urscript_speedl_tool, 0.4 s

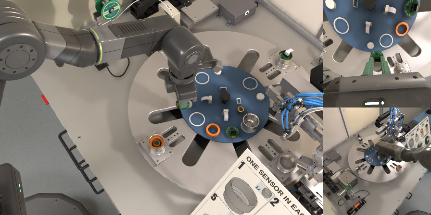R 34 802 497, 0 100 1, 24 0 -97, 19. Base. Camera 877, -2 86 51, 100 3 0

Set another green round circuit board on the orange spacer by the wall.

speedl(in_tool([-0.161, 0.142, -0.004, -0.01, 0.01, -0.61]), a=5)
rq_move(254)
set_base([0.000, 0.000, 0.000])
